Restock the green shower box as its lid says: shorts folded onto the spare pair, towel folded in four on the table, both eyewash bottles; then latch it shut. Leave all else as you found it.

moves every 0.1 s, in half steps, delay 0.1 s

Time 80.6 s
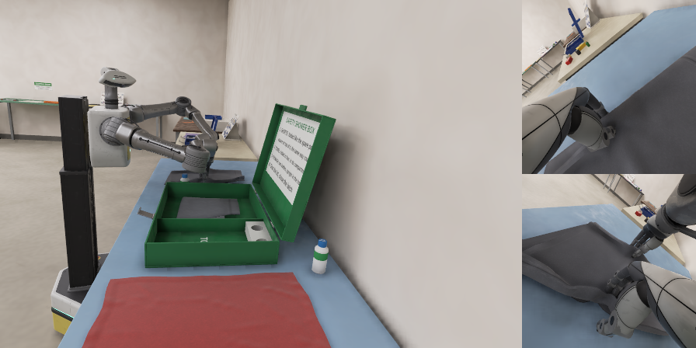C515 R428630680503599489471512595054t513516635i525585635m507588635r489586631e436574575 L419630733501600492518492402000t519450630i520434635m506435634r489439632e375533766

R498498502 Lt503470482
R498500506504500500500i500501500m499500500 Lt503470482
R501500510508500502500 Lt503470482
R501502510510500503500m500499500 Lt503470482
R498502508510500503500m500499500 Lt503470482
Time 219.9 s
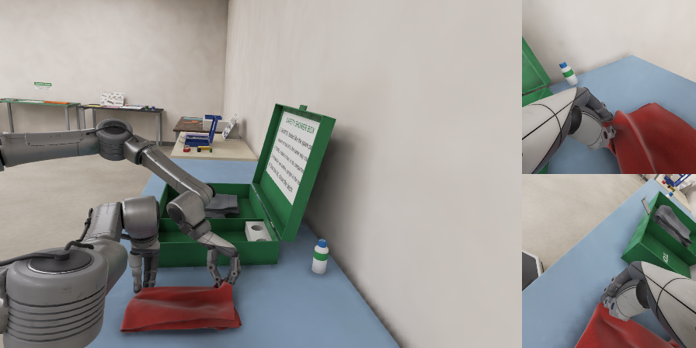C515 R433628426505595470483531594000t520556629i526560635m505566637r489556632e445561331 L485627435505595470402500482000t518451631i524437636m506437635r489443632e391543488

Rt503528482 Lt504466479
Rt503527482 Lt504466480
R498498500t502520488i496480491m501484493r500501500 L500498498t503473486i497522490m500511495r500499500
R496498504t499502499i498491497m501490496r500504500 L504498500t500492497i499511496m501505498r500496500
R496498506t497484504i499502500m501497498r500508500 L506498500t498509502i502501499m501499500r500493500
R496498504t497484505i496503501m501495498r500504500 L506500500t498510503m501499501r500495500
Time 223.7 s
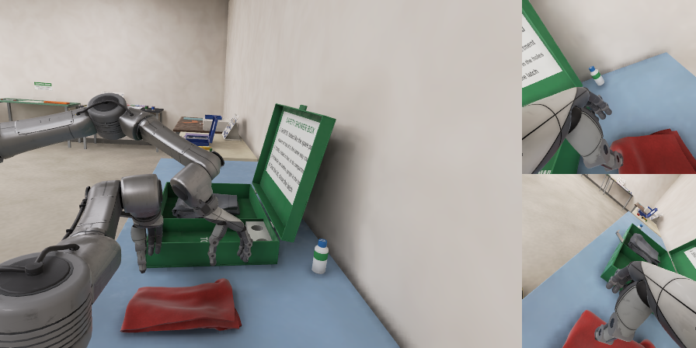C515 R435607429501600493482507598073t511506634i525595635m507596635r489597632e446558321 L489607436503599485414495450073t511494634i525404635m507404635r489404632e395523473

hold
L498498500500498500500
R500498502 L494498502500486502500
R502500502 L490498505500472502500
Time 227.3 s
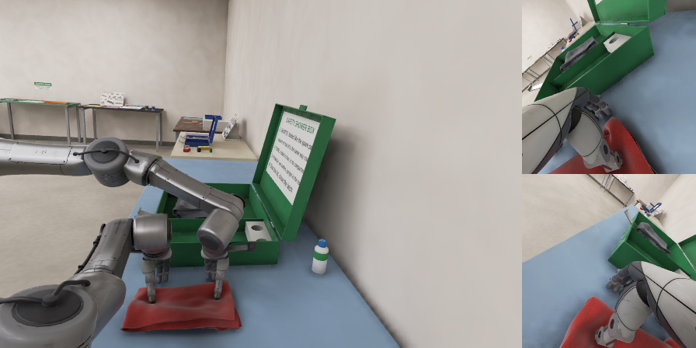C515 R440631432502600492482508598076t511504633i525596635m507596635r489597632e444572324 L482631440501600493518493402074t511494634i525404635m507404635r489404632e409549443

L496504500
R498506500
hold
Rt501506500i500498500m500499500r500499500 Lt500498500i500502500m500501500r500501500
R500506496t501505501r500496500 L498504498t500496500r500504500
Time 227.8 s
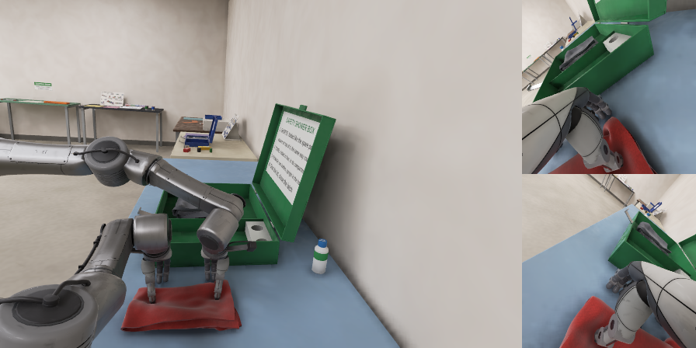C515 R440631432502600492482508598076t511504633i525596635m507596635r489597632e444572324 L482631440502600492518492402074t511494634i525404635m507404635r489404632e409549444

R500506494500500502500t501513501i500494500m500497500r500493500 L498504496500500500500t501489500i500506500m500503500r500506500
R500506494t501505501i500497500r500499500 L498504494498500500500t500497500i500503500r500501500
R498506494500500500500t501505500i500496500m500495500r500498500 L498504494t501496500i500504500m500505500r500502500
R498506494498500500500t500499500i500497500m500495500r500497500 L500504496500500500500t501496500i500504500m500505500r500503500
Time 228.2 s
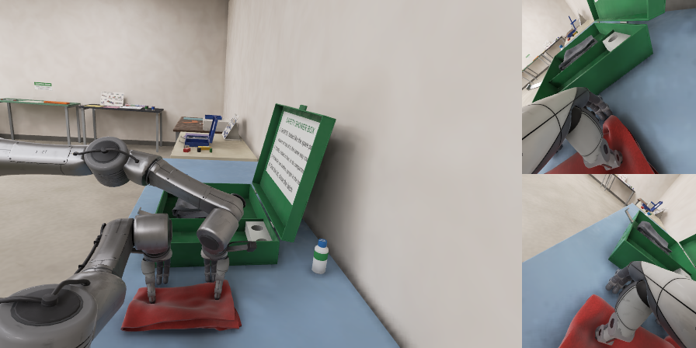C515 R440631431501600491482509598068t512508634i525591635m507594635r489592632e444571324 L482631439502600491518491402066t512490634i525409635m507407635r489408632e409549444

R498506492t500499500i500495500m500495500r500495500 L500502494498500498500t501495500i500505500m500505500r500505500
R498506492498500500500i500495500m500495500r500495500 L498502494i500505500m500505500r500505500
R500506492t500505500i500498500m500499500r500495500 L498502494498500500500t501495501i500504500m500505500r500505500
R500506492t501520498i499491499m500496499r500495500 L498504494i500505500m500505500r500505500
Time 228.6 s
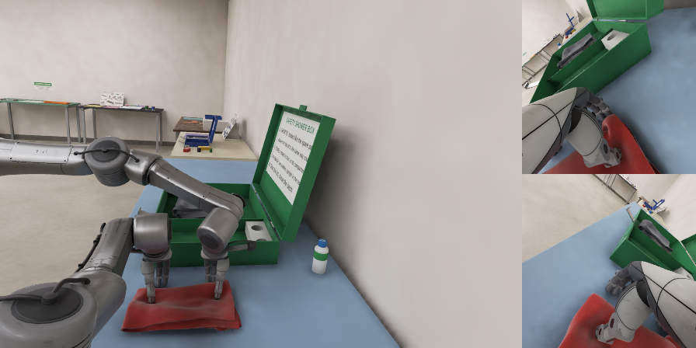C515 R440631430502599489482511598062t512509634i525586635m507588635r489588632e444570324 L483631438502599489518489402057t513486633i525414635m507412635r489412632e409549444

R499506490498500500500t502530496i499486498m500493499r500496500 L498504494498500500500t501496501i500505500m500505500r500505500
R500506492t503539491i499480496m500488498r500496500 L500502494t501496500i500505500m500505500r500505500
R498506494498500502500t504539488i499480495m499486497r500494500 L500504494498500500500t501496500i500505500m500505500r500505500
R498506494498502502500t503534487i499481495m499485497r500491500 L498504494t501496500i500504500m500505500r500505500
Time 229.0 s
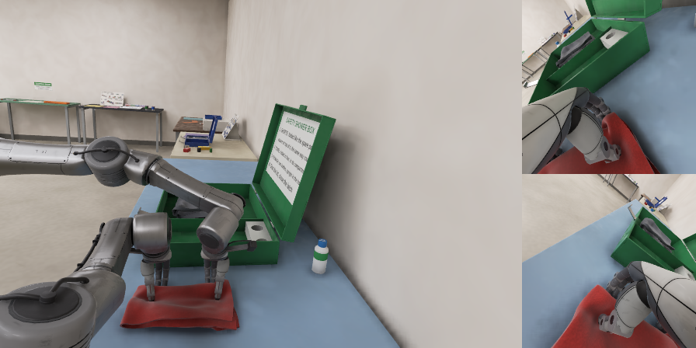C515 R441631428503599488482513597029t516531632i524572633m507580634r489582632e444570323 L483631436502599487518487402046t513481634i525420635m507419635r489419632e409549444

R498504494498502500500t501522491i499485496m500488498r500490500 L498504494498498498500t501496500i500504500m500505500r500505500
R498504494498500500500t501519493r500491500 L500504494498498498500i500505500m500505500r500505500
R498506492496500500500t500516494i498486497m500493500r500492500 L500504494498500500500t501496500i500505500m500505500r500504500
R500506492496500500500t500513495i499488497r500493500 L500502494498500500500i500505500m500505500r500504500
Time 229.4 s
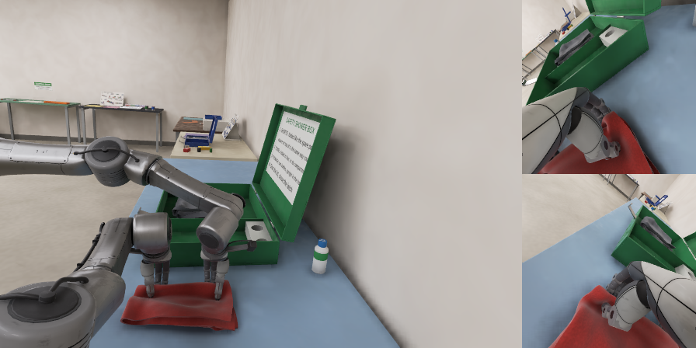C515 R441631427502599486482514597007t518544629i524565633m506568633r489571632e444569323 L483631435503599485518485403036t514477634i525425635m506425635r489425632e409549444

R499506490496500500500t500515495i499486497m500492499r500494500 L500502494t501496501i500505500m500505500r500504500
R499506490496500500500t500515494r500495499 L500504494498500498500t501494501i500505500m500505500r500505500
R497506490496500498500t501518493i498485495m500492498 L500504492t501496501i500505500m500505500r500505500
R499508490t502524489i497482493m499490497r500496499 L500504494498500500500t501495500i500505500m500506500r500505500
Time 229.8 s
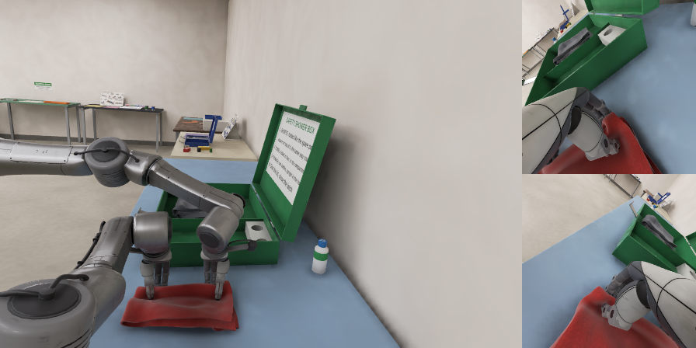C515 R441631426503599484482516597006t518543631i525564634m507566634r489564632e445568323 L483631434503599483518483403026t515472634i525430636m507430636r489430632e408549444

R499508490496500500500t503527487i497480492m499489496 L500504492498500500500t501494499i500506499m500506499r500505499
R499508490t504532483i497477490m500488495 L500506492498498498500t501493499i500506499m500506499r500505499
R499508490496500500500t504533483i498476490m500488495r500497500 L500504492498498498500t500498500i500506500m500507499r500505499
R498508492496500500500t504533482m500487495 L500504494498500500500i500506500m500507499r500505500
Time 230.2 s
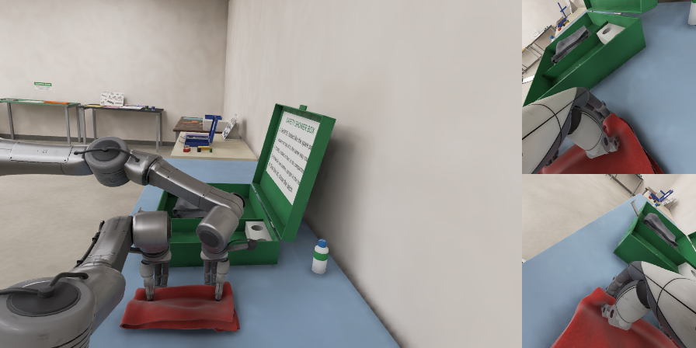C515 R441631425503598482482518597005t518543631i525563634m506565634r489562631e445568323 L483631433504598481518481403020t515470635i525435636m507434636r489435631e409549445

R498508494496500500500t504534482r500496500 L500504496498500500500i499507499m500507499r500505500
Rt504535481i499475488m499487494 Li499508499m500507499r500505500
Rt504535481 L498504498i499508499m500507499r500505500
R498506498t504535481m499487494 Lt501495499m499508499r500506500
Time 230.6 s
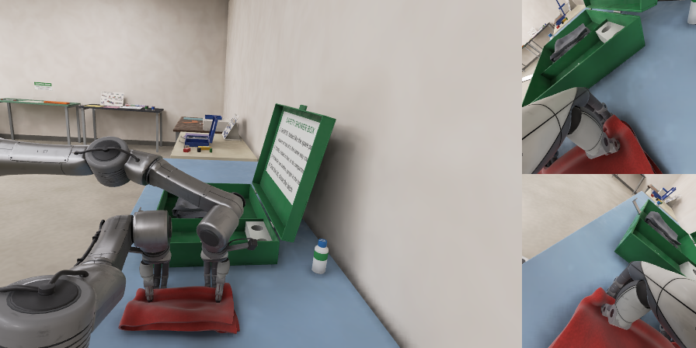C515 R441631424504598480482520596004t517543631i521563635m506563635r489560632e445567323 L483631432504598480518479404018t514474635i525440636m507439637r489441632e408549445

Rt504535481r500497499 Li499508498m499508499r500506500
Rt504535481m500486494 L498502498500500500500t502489498i499506498m499504498r500505499
Rt504536480 Lt503471492i497513494m500508495r500504499
Rt504536481 Lt506455483i495521490m499512492
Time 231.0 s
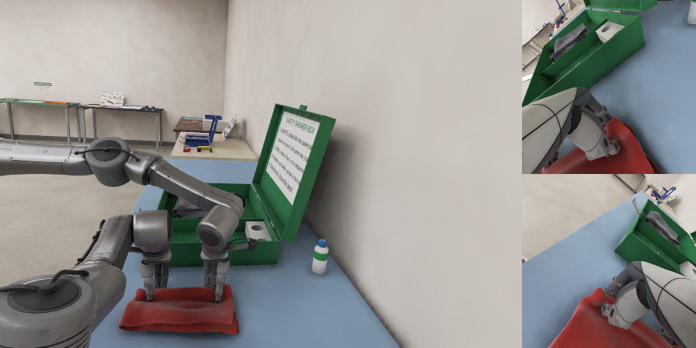C515 R441631424504598480482520596004t518543631i524562635m506563635r489559632e445567323 L483631432504598480518479404016t514476635i525444636m506443637r489446632e408549445

Rt504536480i496474488 Lt508447475i493525486m499515491
Rt504536480 Lt507450476
Rt505536480m499485493r500497499 Lt507453477i494525487
Rt505536480 Lt507453477m501515492
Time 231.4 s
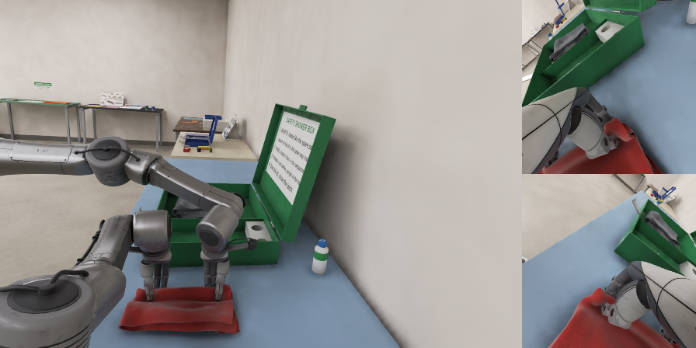C515 R441631424504598480482520596004t518543632i526562635m506564635r489559632e445567323 L483631432504598479517479404007t515469634i525447635m504444636r489447632e408549445

R498506496t505537480 Lt507452477i493526487m501516492
Rt505537480 Lt507451476i493526486
Rt505537480 Lt507451476i492526486m499517492r500508496
Rt505537480 Lt507450475i492526485m497517491
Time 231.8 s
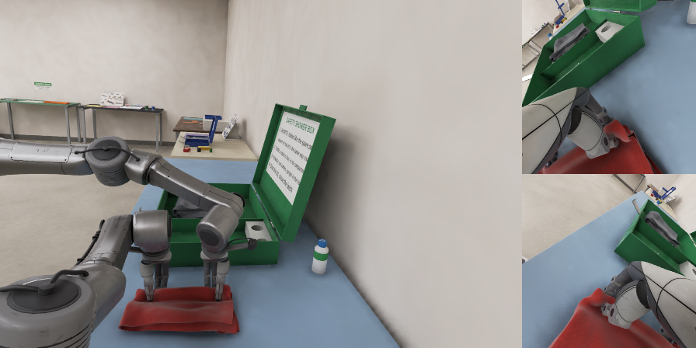C515 R441631424504598480482520596004t518543632i526562635m505564635r489558632e445567323 L483631432504598479517479404007t515469634i525447635m508444636r489446632e408549445

R498504498t505537479 L498500500t507450475
R498500496t505537479 L498496498t507449475i492525486m498518491
R498496496t505537479 L498492498t507449475
R498488496t505537479 L500486498t507449475
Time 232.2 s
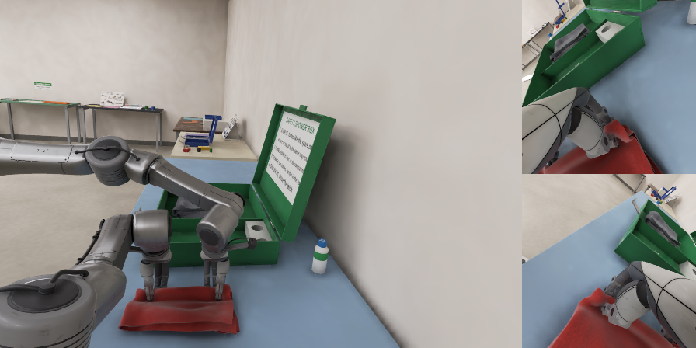C515 R441630424504598480482520596004t518543632i526562635m505564635r489558632e445567323 L483631432504598479518479404007t515469634i526448635m508445636r488448631e408548445

R496482496t505537479 L498480496t507449475
R496476496t505537479 L498474496t507449475r501506497
R496474498t505537479 L498470498t507449475
R498472498t505537479 L498468498t507449475
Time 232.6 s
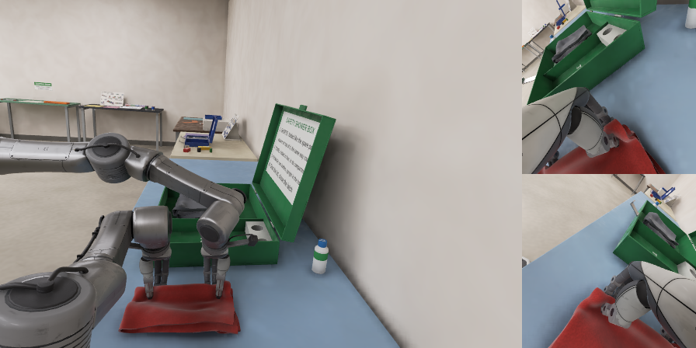C515 R441627423503598480482520596004t518543632i526562635m505564635r489558632e445565322 L484627431504598480518479404007t515469635i525447635m507444637r488449631e408546445

R498468496t505537479m501484493 L498466498t507449475
R498462496502500500500t505537479 L498462496502500500500t507449475
R498456496504500500500t505537480i494474488m500484493 L498454496504500500500t507449474
R498450494504500502500t505537480r500497499 L500446494506500500500t507449474
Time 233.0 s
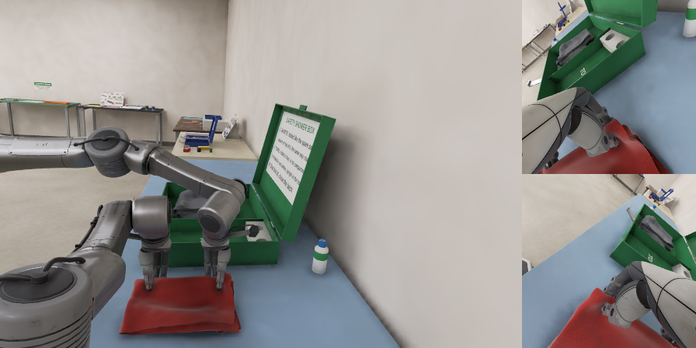C515 R441621422503598481482519596003t518543632i526562635m507563636r489558632e445561321 L484621430504598480517480404007t515468635i525447635m507444637r488448631e408542445

R498444492504500502500t505537479i494473487 L500442496506498502500t507449474
R498440494504500502500t505538478m499483492r500496500e501466490 L500438496t507449474e500478474
R496440496504500502500t505538478 L498438496504500500500t507449474
R496442496504500500500t505538478 L498438498506500500500t507449474
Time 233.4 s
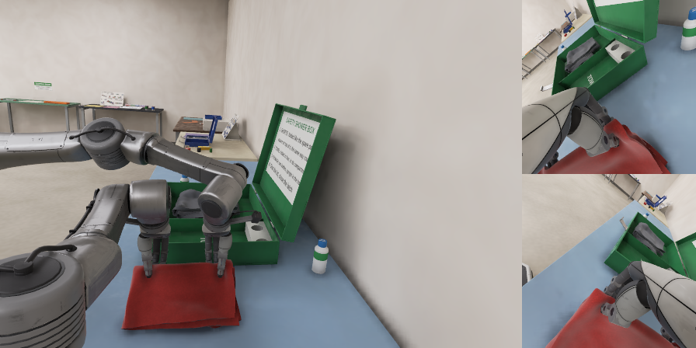C515 R441611421503599484482516597004t517543632i526562636m507563636r489557632e446555317 L484611429503599483518483403007t515468635i525447635m507444637r488448631e407536442

R496446498t505538478 L498442498t507449474
R496448502t505538478 L498446500t507449474
R496450504500500502500t505538478 L498448504t507449474
R496450504t505538478 L496448506t507449474
